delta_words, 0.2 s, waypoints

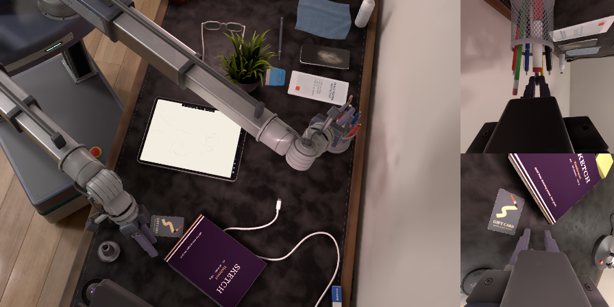R -143 1234 310, 37 87 -32, 16 -40 -90, 30. L 350 1116 642, 60 38 70, -78 9 62, 8. Camera 1274, 4 91 42, 100 -4 0

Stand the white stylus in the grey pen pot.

R left 1 L right 0 tipaway 0 close 8
